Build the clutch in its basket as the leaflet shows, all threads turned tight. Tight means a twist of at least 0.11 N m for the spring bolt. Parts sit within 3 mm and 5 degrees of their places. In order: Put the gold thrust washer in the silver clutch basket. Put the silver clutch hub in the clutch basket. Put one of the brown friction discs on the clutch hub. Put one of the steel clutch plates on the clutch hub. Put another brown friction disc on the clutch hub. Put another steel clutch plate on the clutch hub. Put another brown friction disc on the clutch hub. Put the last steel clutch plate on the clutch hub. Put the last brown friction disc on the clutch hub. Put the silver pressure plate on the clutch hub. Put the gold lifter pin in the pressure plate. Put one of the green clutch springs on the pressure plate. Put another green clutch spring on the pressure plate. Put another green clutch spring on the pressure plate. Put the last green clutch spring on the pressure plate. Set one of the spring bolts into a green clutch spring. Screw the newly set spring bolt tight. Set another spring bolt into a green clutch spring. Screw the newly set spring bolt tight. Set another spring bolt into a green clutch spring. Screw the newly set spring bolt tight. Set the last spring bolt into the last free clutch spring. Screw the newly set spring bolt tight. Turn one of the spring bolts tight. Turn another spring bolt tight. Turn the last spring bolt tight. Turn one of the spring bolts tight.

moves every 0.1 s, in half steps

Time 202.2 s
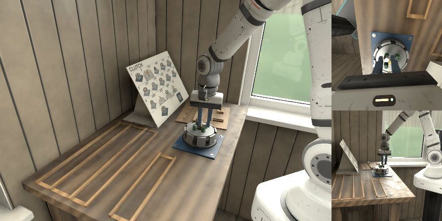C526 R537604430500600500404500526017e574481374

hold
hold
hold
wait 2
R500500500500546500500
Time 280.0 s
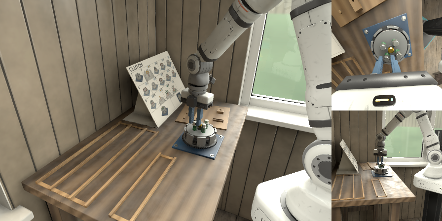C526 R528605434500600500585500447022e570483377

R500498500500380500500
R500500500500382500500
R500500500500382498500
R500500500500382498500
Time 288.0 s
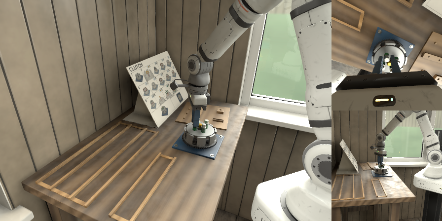C526 R528605434500600500483500598021e570483378

R500500500500382498500
R500498500500382500500
R500498500500384500500
R500500500500402500500
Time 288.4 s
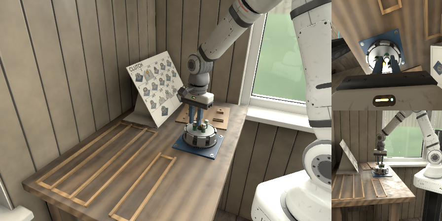C526 R529605434500600500416500554021e570483378

R500500500500428500500
R500500500500460500500
hold
hold
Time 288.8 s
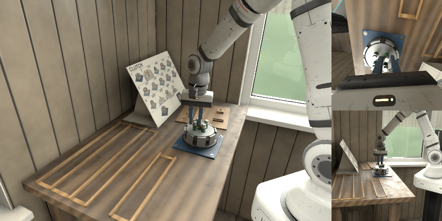C526 R529605434500600500403500522021e570483378

R500500500500500500479
hold
hold
hold
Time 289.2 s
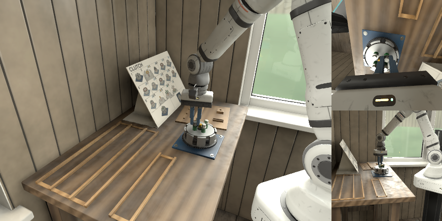C526 R528605434500600500402500522013e570483378

hold
hold
R500500500500548500500
R500500500500594500500
R500500500500616500500
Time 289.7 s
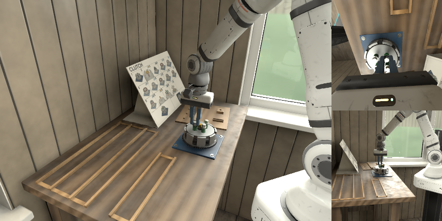C526 R528605434500600500414500551013e570483378

R500500500500618500500
R500500500500620500500
R500500500500620500500
R500500500500618500500
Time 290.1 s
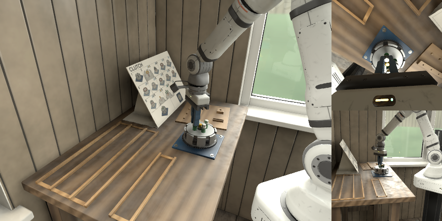C526 R528605434500600500480500598013e569483378

R500500498500618500500
R500500498502618502500
R500500498502618502500
R500500498500620500500
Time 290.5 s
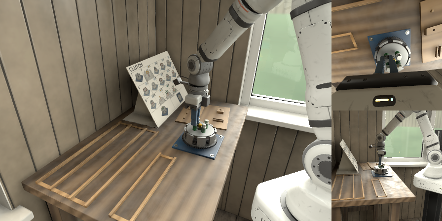C526 R528605434500600501559500581013e570483377

R500500498498620500500
R500500498500618502500
R500500498500618502500
R500500498500620502500
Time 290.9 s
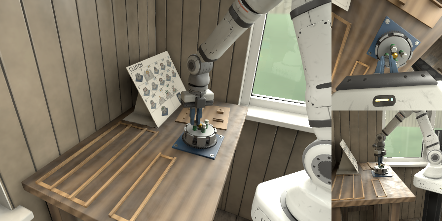C526 R529605434500600501599500511013e570483378

R500500498498620502500
R500500498500618502500
R500500498500618500500
R500500498500620500500
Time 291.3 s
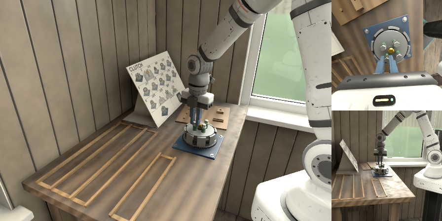C526 R529605434500600500575500433013e570483378

R500500498500620502500
R500500498500618502500
R498500498500618502500
R498500500500620500500
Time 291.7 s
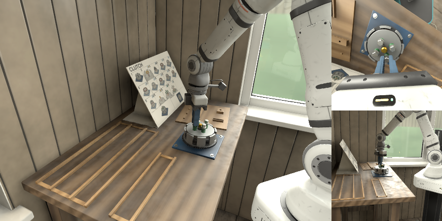C526 R529605434500600500500500400013e570483378

R498500500500616500500
R500500500500596502500
R500500500500572502510
R500500500500542500509
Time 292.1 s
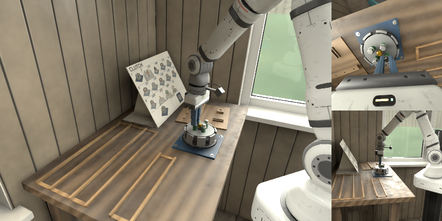C526 R529605434500600500437500422013e570483378

hold
hold
hold
hold
R500498500500456500500
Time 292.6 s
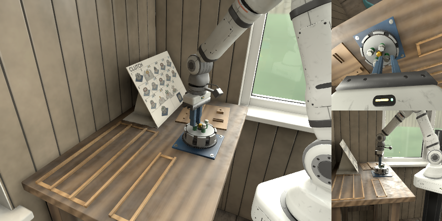C526 R529605434500600500432500427022e570483378

R500498500500412500500
R500500500500388500500
R500500500500388500500
R500500500500388500500
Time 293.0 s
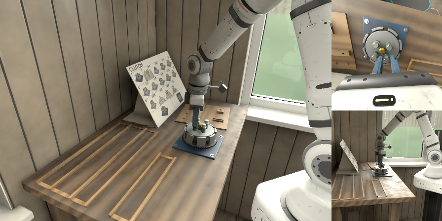C526 R529605434500600500493500400022e570483378

R500500500500386500500
R500500500500386500500
R500500500500388498500
R500500500500388498500
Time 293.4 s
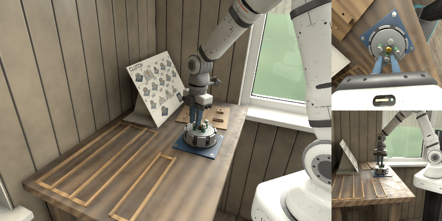C526 R529605434500600500566500425022e570483378

R500500500500386500500
R500500500500386500500
R500498500500388500500
R500498498500388498500
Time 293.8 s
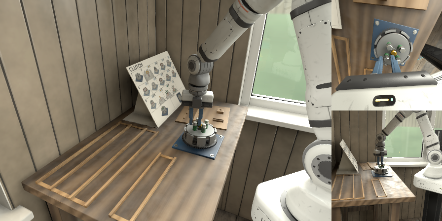C526 R529605434500600500600500495022e570483378

R500500500500388498500
R500500500500388500500
R500500500500386500500
R500500500500386498500
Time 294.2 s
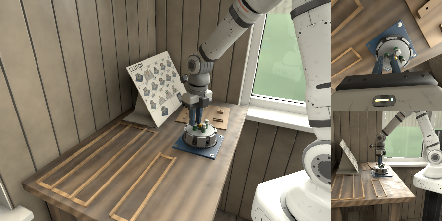C526 R529605434500600500574500568022e570483377

R500500500500388498500
R500500500500388498500
R500500500500390500500
R500500500500406500500
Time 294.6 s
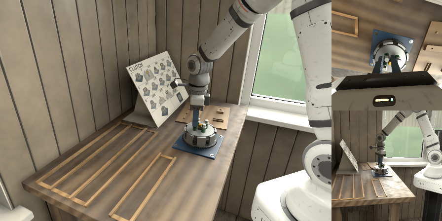C526 R529605434500600500504500600022e570483378

R500500500500430500500
R500500500500460500500
hold
hold
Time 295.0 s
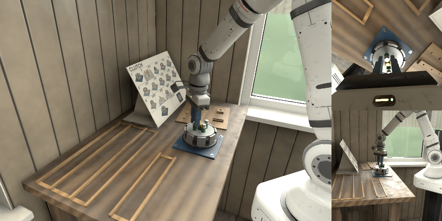C526 R529605434500600500471500596022e570483378

R500498500500500500493
hold
hold
hold
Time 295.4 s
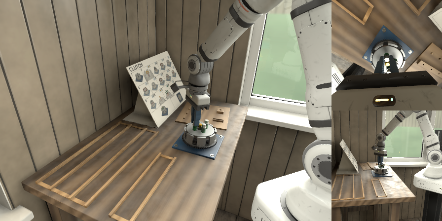C526 R529605434500600500471500596015e570483377

R500502500
R500508500
R500512500
R500510500
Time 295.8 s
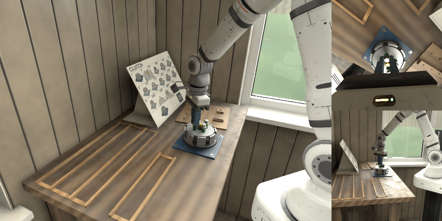C526 R529605434500600500471499596015e570483378

R500510500500500498485
hold
hold
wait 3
R500518498
